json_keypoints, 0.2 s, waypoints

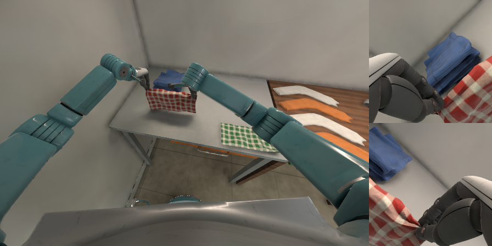R 597 -73 984, 13 -3 -99, 96 -26 13, 0, tips 16 38 125, 21 52 126, 7 53 126. L 661 165 983, 12 -3 -99, -96 25 -13, 0, tips 13 -47 122, 21 -47 124, 4 -48 124. Base. Head -3 54. Camera 126 -3 1396, 58 -3 -81, -5 -100 0
{"right": {"points": [581.7, -69.0, 1102.5, 587.3, -70.6, 982.3, 606.5, -75.7, 984.9], "thumb": [15.5, 37.9, 125.4], "index": [21.3, 51.6, 125.9], "middle": [7.5, 53.3, 126.1]}, "left": {"points": [646.3, 169.1, 1102.3, 651.6, 167.9, 982.0, 670.8, 162.8, 984.6], "thumb": [13.2, -46.5, 122.3], "index": [21.1, -46.8, 124.3], "middle": [4.4, -48.4, 124.3]}, "base": [0.0, 0.0, 0.000], "head": [-0.051, 0.949]}

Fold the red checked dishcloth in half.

{"right": {"points": [577.5, -96.9, 1110.3, 585.2, -98.6, 990.1, 604.3, -103.7, 993.1], "thumb": [20.0, 79.8, 102.5], "index": [18.3, 24.2, 111.0], "middle": [4.9, 38.4, 118.0]}, "left": {"points": [641.2, 142.3, 1110.1, 648.4, 139.9, 989.9, 667.6, 134.7, 992.8], "thumb": [20.5, -77.6, 103.5], "index": [18.2, -25.1, 111.6], "middle": [5.1, -36.7, 117.3]}}
